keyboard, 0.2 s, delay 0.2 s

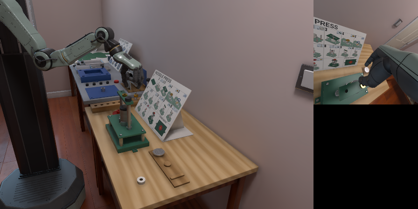R -110 353 1030, 0 100 0, 96 0 -29, 26, tips 20 25 149, 20 88 150, 8 53 90, -13 48 80. Base. Camera 1397, 1 40 91, 100 -3 0

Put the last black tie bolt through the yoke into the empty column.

> d7 r1 w47 q3
